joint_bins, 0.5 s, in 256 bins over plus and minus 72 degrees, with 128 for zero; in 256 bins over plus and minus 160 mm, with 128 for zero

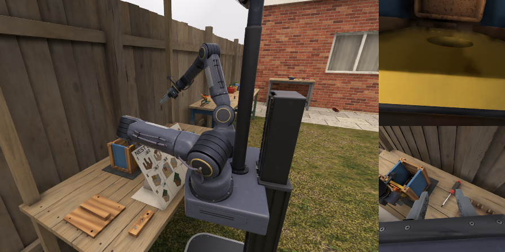R joints 1 19 -48 93 60 57 75, 516 -433 368, 70 33 -64, 43 -90 0, 50. L joints -14 92 45 56 108 -71 59, 504 -149 58, -2 0 -100, -12 -99 0, 37. Torso joints 581. Base. Camera -14 676 641, 27 -90 -35, -96 -29 0

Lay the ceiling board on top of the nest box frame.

128 128 128 128 128 128 128 116 128 122 130 133 130 125 130 88 128 128 128 128
